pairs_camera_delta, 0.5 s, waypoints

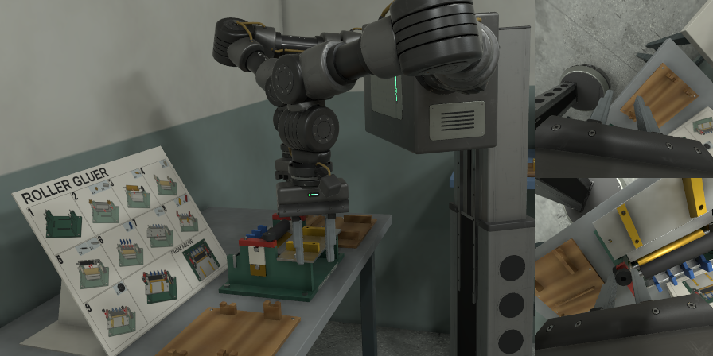R 76 65 1494, 7 97 21, -60 21 -77, 26. L 78 125 1002, 7 98 21, -100 7 -3, 38. Base. Camera 527, -7 -97 -21

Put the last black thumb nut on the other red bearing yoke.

R: position x=+0 y=+5 z=+1 rotation rx=+0.3 ry=+3.1 rz=+0.7 grip=-11 | L: position x=+0 y=+0 z=+0 rotation rx=-0.3 ry=+0.3 rz=-0.1 | base forward=+0 left=+0 turn_left=+0.1
